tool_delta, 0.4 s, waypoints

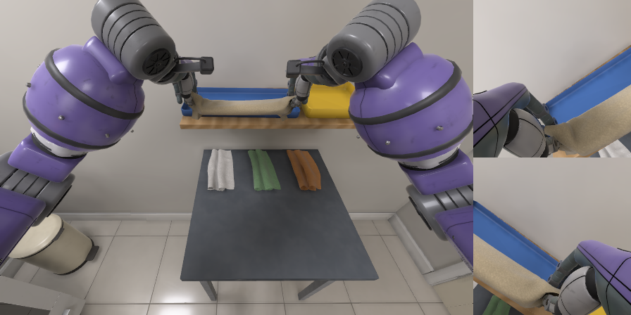R 139 215 405, -1 96 27, -3 -27 96, 0, tips 17 45 121, 21 59 125, 4 57 124, -13 53 122. L -112 215 413, -1 96 26, 3 26 -96, 0, tips 15 -47 121, 22 -58 126, 4 -53 123, -12 -51 122. Base. Head 0 45. Camera 632, 0 70 71, 100 0 0

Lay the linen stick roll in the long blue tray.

R499539491503500500500t501511494i499487495m500498499r500500500 L501460490497500499500t503487494i498515494m500502499r500500500 B500500500
